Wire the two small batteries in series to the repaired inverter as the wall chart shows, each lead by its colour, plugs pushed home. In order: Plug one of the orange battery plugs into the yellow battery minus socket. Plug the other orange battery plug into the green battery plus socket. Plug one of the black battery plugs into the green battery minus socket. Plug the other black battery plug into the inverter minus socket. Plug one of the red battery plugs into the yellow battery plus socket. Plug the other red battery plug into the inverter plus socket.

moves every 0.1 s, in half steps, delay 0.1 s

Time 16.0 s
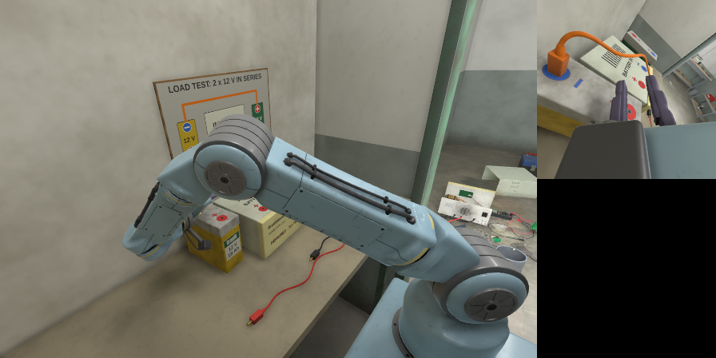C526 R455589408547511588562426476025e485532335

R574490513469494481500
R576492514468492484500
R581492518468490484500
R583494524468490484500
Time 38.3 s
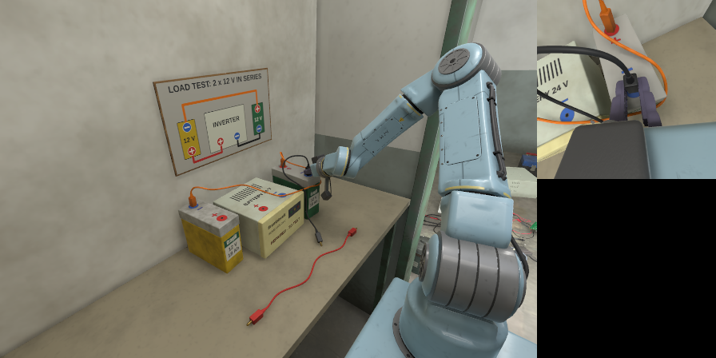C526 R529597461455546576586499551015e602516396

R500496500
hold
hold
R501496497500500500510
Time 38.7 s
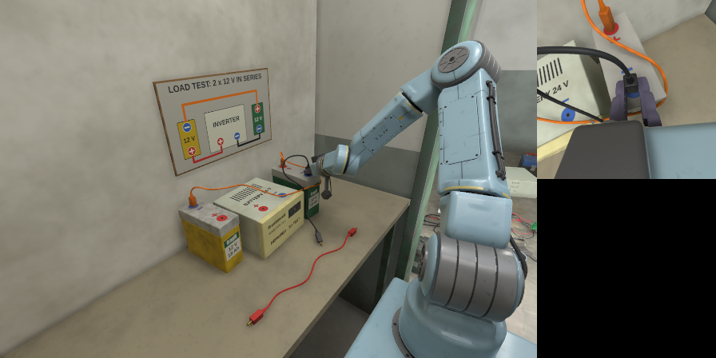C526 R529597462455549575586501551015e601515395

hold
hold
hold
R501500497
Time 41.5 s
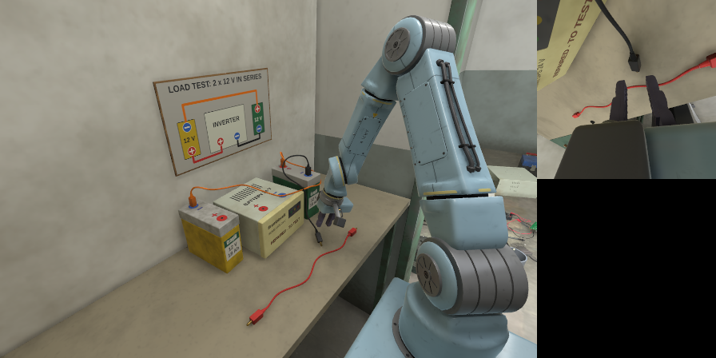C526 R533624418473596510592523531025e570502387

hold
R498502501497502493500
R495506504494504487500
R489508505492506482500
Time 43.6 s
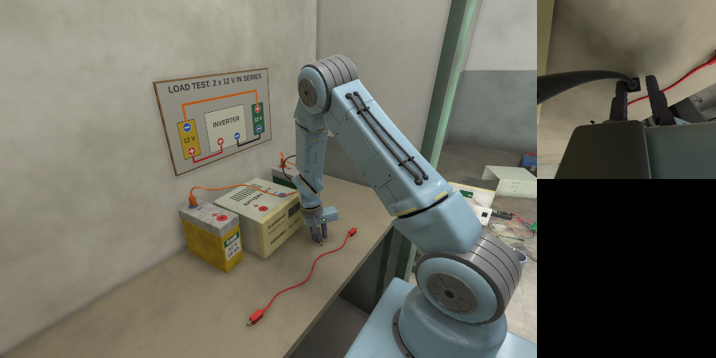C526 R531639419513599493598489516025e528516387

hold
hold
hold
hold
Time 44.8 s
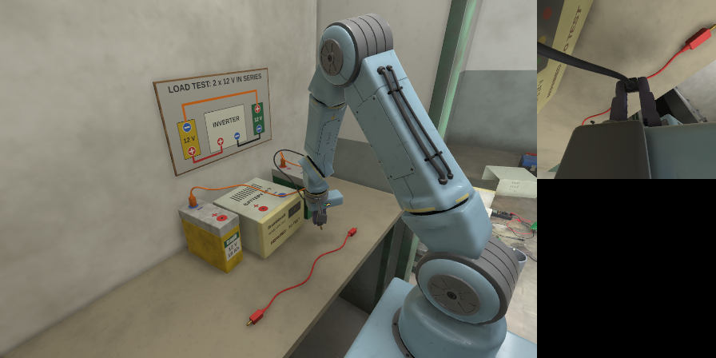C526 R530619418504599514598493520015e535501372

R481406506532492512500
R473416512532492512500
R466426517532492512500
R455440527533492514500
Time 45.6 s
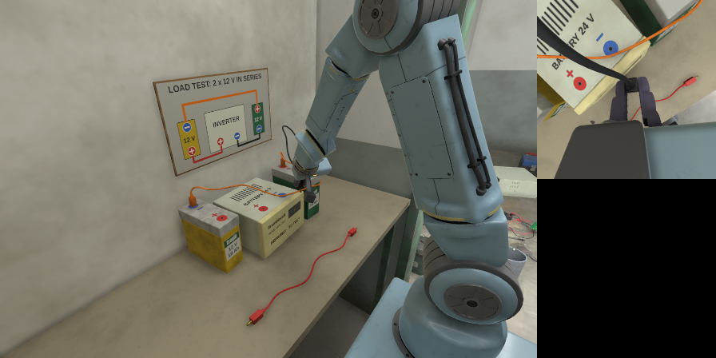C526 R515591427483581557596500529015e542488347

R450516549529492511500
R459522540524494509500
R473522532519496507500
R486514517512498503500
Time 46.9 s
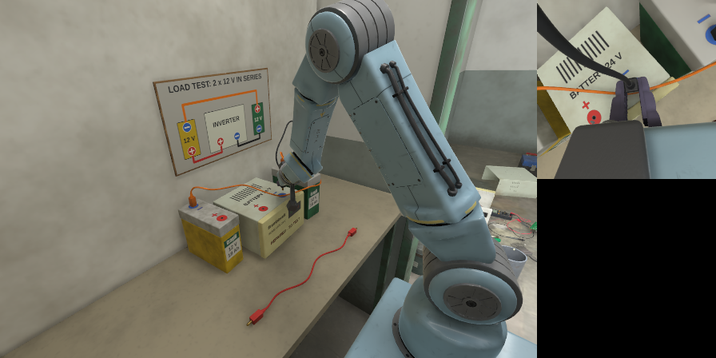C526 R504595438473563572594500535015e527497355

R499526507496500500500
R498526505
R499526503
R500524500
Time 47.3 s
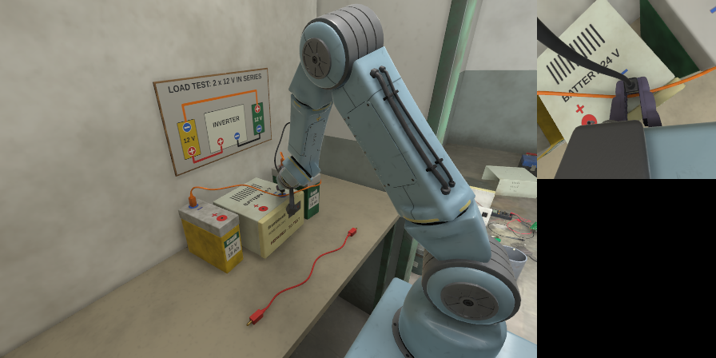C526 R503601440473566570594501535015e525499359

R501526497
R501526497
R499528498
R499522498
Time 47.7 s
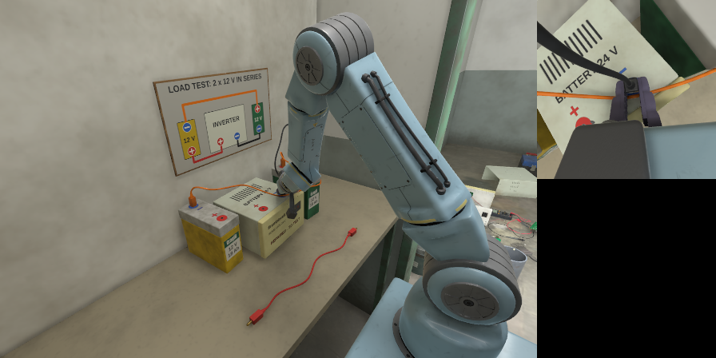C526 R503604440473564571594501535015e523502361

hold
R499512498
R501500497
R501496497
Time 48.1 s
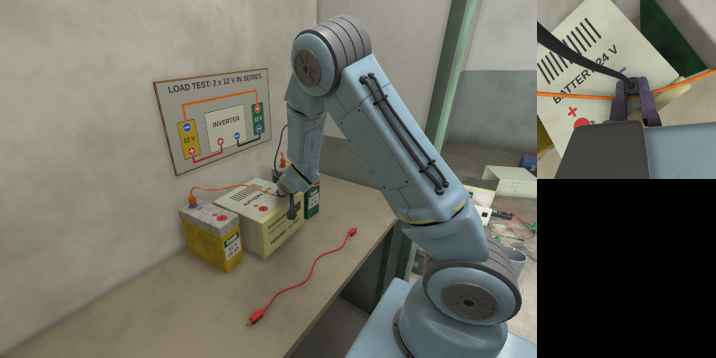C526 R503604440473564571594500535015e523502361

hold
hold
hold
R501496497498500501510
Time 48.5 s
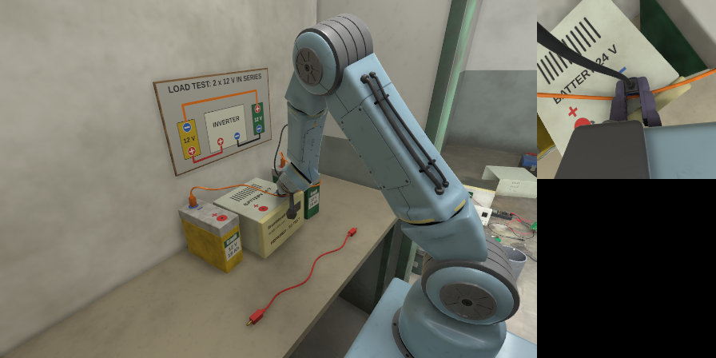C526 R503604440473566571594501535015e523502361

hold
hold
hold
R501498497
R502492490
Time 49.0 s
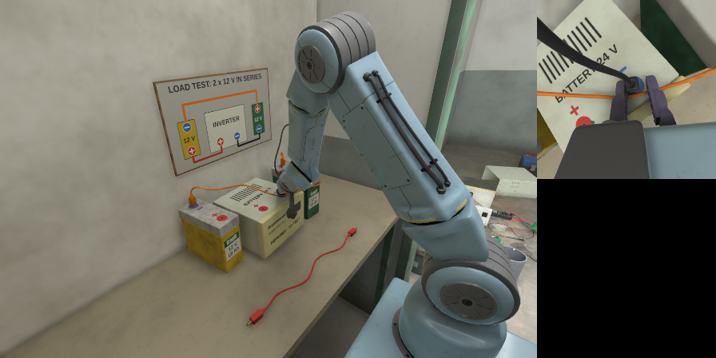C526 R503604440473566570594501535025e524501361

R504484480497502499500
R507476468493504499500
R509472463487506499500
R509472463478510499500
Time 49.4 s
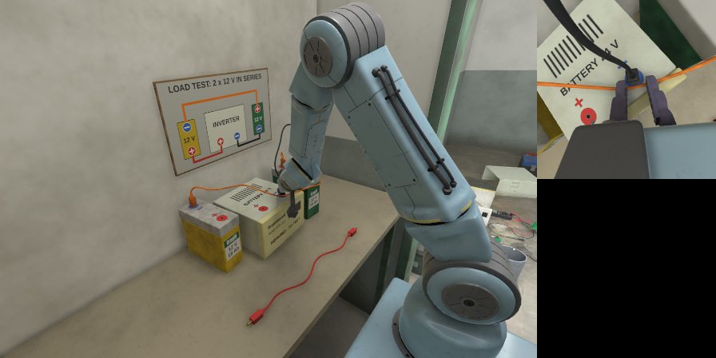C526 R504601436474568569594502534025e527498357

R508478459471514498500
R506482455468516497500
R505484454466518498500
R503490453467518500500
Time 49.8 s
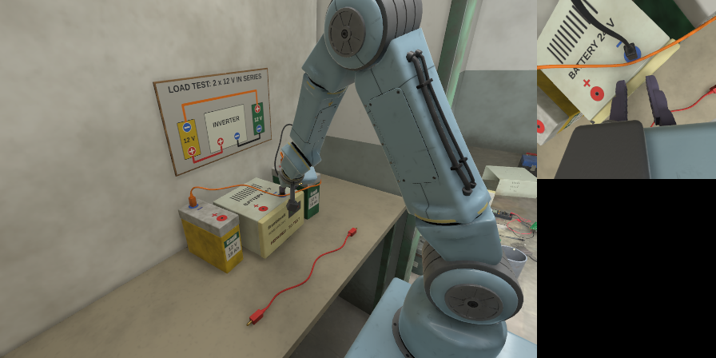C526 R506595427481580556597506524025e534492349

R502494451469518499500
R500496447469518499500
R498498442469520499500
R496502443469520499500
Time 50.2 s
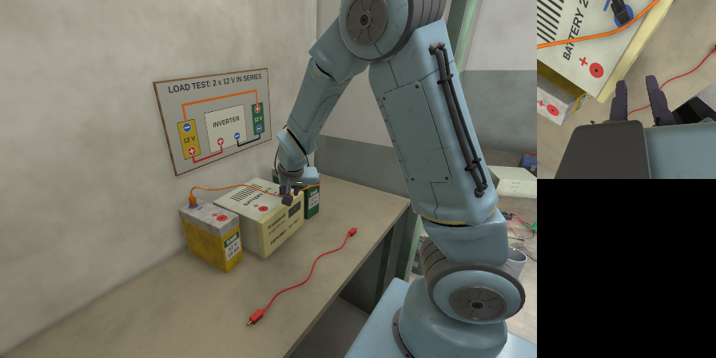C526 R506594416488592538599510508025e538489344

R492506440470520501500
R492510438470522501500
R491514436470522501500
R486518436470524501500
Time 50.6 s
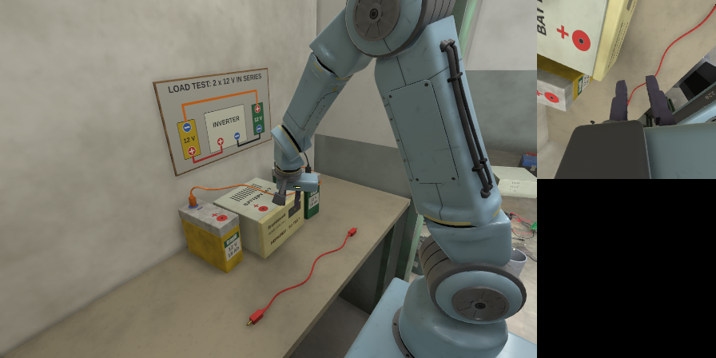C526 R505595403492598518599510490025e538489342

R485522437472524502500
R482526436473524503500
R479530435471524504500
R476534438474526505500
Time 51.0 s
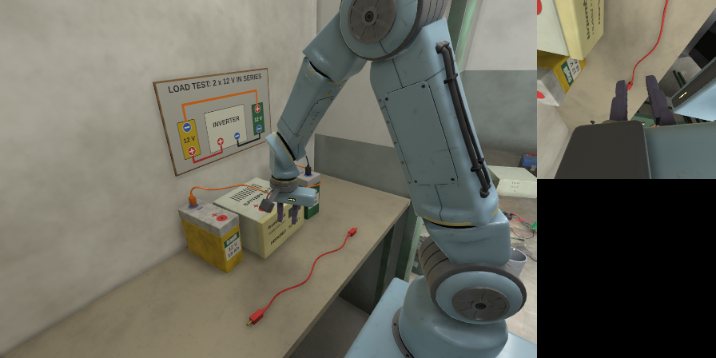C526 R502599389492600498595507471025e536489342

R472540438474526505500
R471542441475526507500
R470548443475526509500
R468552449476526511500
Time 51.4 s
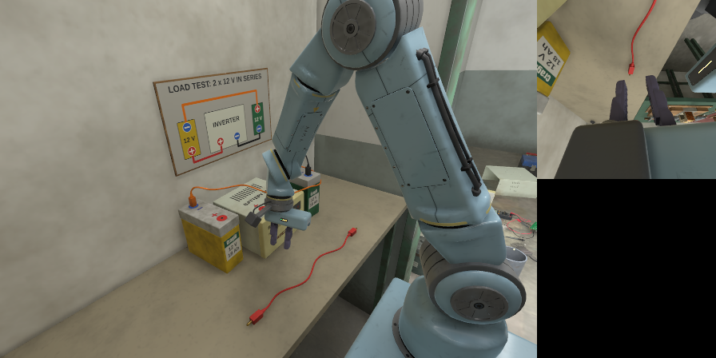C526 R496608375486597481587503452025e530492345

R467556451479526512500
R466560454480526514500
R471556460482524515500
R477544473486518513500
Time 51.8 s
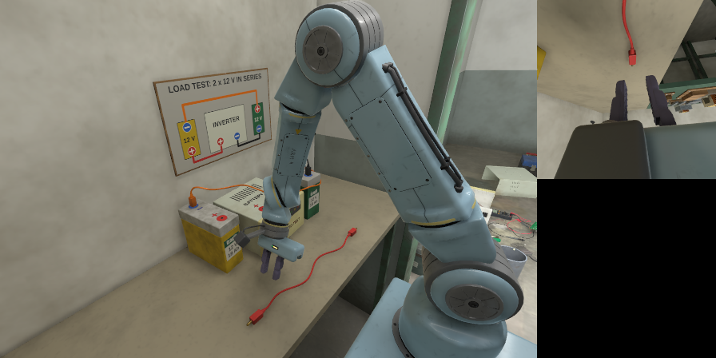C526 R489620364473591469576500435025e522499353

R485530482491512509500
R491518491495506504500
hold
hold
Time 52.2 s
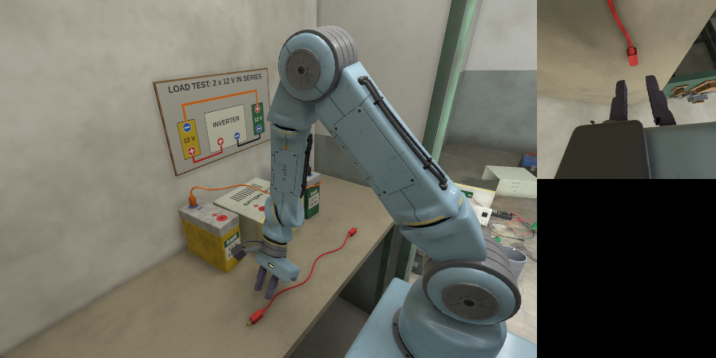C526 R485627360464587466569500428025e517504359

hold
R495514494
R489532485500502500500
R485544482
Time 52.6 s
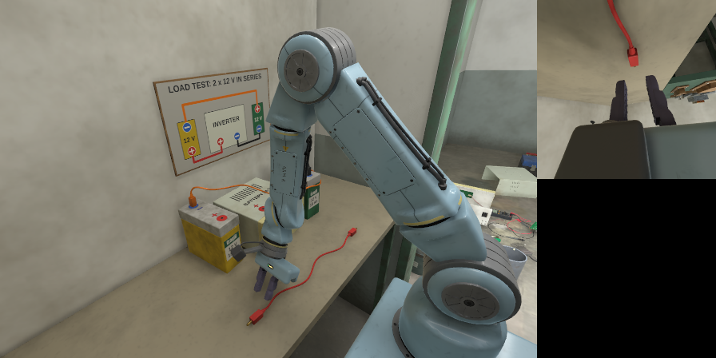C526 R485628359464587466569500428025e516505359

R485544482500502500500
R486540484
R488534488
R493522494
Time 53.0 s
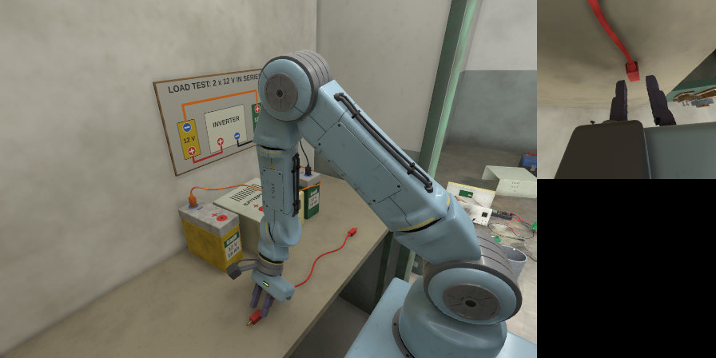C526 R482637356463587466568500427025e508513361

R497512497
R499506498
hold
hold
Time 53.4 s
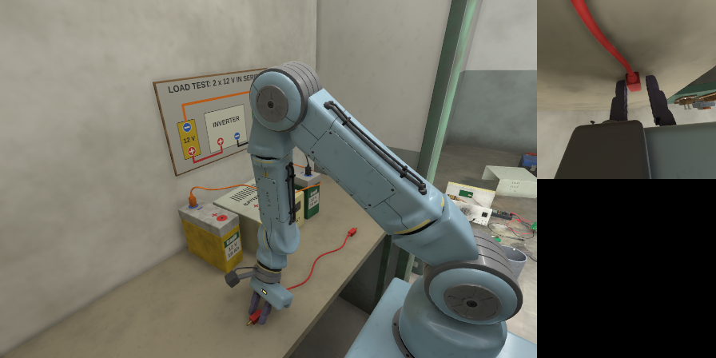C526 R481641355463587466568500427025e505516361

R500500500500500500475
hold
hold
hold
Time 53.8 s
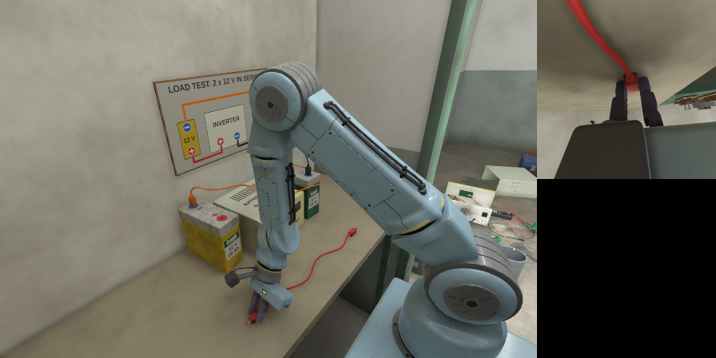C526 R481641355463587466568500427016e505516361

hold
hold
R498498501
R499488503504494500500
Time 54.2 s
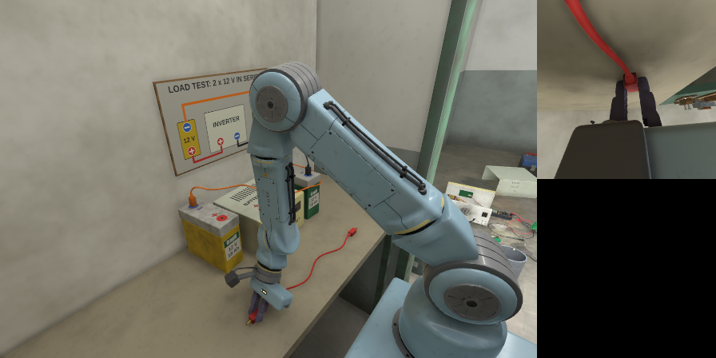C526 R481641355463587466568500427015e505516361

R497476503509486500500
R497464508515480500500
R493454514520474500500
R492448517522472501500
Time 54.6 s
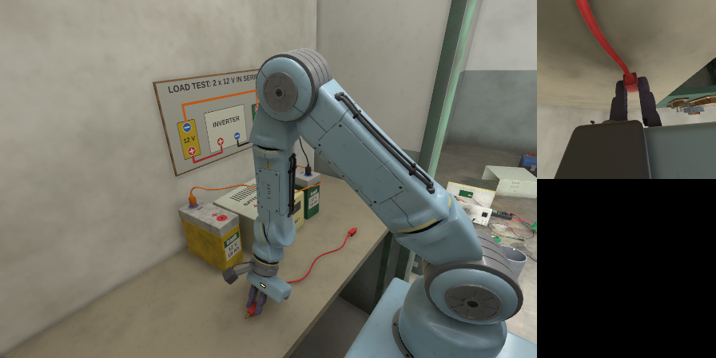C526 R480635356467589469576506435015e508511358

R489448520525472502500
R487450525525472502500
R486452528525474502500
R485452531528474503500
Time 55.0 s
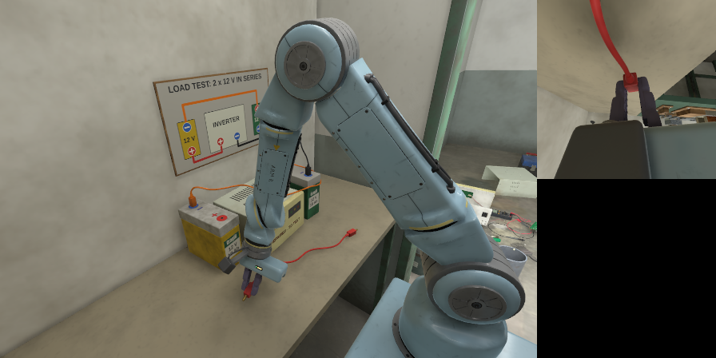C526 R478624361471594479587517455015e516502350

R486452533528476503500
R486454533528476503500
R485454535528476505500
R485454535530476504500
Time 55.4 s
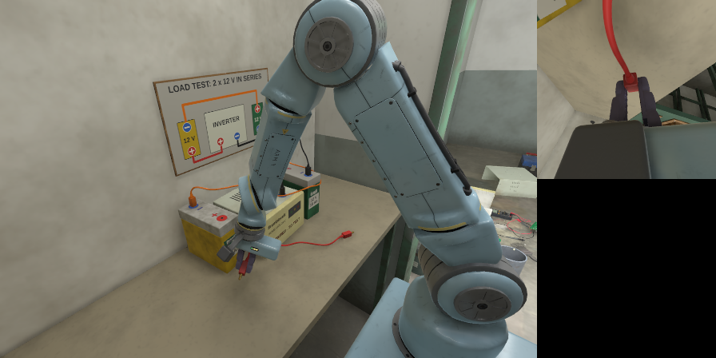C526 R475613368471596494593526476015e522497342

R485456535530478504500
R483458536531480506500
R486460537531480506500
R485460535533480505500
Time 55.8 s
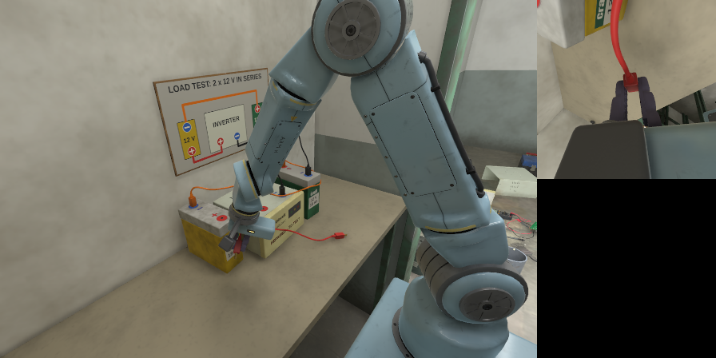C526 R471604376468594510594533499015e526493337

R484462533532480503500
R486464533532482503500
R486468533533482505500
R486470533535482504500
